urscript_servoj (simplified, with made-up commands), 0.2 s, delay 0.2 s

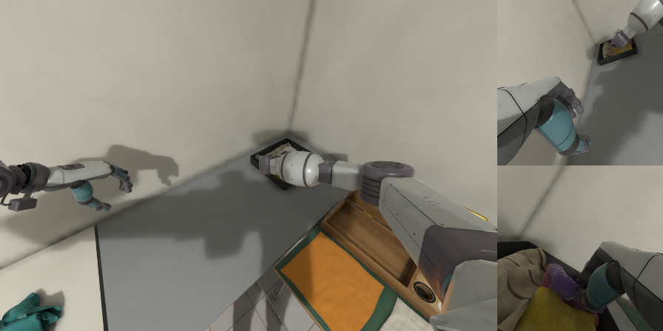R joints 78 35 -91 73 3 -97 115, 850 -398 876, 28 -53 -80, 36 -71 60, 2, tips 14 46 153, 27 65 154, 5 71 156. L joints 96 88 -85 129 78 -46 12, 541 337 1099, 7 -4 -100, -84 53 -8, 49, tips 21 -23 153, 30 -92 155, 6 -92 154. Torso joints 531. Base. Head -10 42. Camera 157 -15 1514, 73 -13 -67, -17 -98 0
right: servoj([1.3691, 0.6064, -1.5952, 1.2804, 0.0609, -1.6964, 2.0149])
right: rq_move(252)
right: set_thumb([0.014, 0.046, 0.153])
right: set_index([0.027, 0.065, 0.154])
right: set_middle([0.005, 0.071, 0.156])
left: servoj([1.6746, 1.5414, -1.4911, 2.2581, 1.3688, -0.7946, 0.2148])
left: rq_move(151)
left: set_thumb([0.021, -0.023, 0.153])
left: set_index([0.030, -0.092, 0.155])
left: set_middle([0.006, -0.092, 0.154])
set_torso([0.531])
set_base([0.000, 0.000, 0.0000])
set_head([-0.1747, 0.7345])

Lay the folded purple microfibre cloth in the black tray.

right: servoj([1.3625, 0.6000, -1.5946, 1.2760, 0.0568, -1.6997, 2.0201])
right: rq_move(254)
right: set_thumb([0.025, 0.082, 0.137])
right: set_index([0.029, 0.044, 0.144])
right: set_middle([0.007, 0.057, 0.149])
left: rq_move(150)
left: set_thumb([0.022, -0.023, 0.154])
left: set_index([0.030, -0.093, 0.155])
left: set_middle([0.006, -0.093, 0.154])
set_base([0.000, 0.000, 0.0001])
set_head([-0.1757, 0.7346])
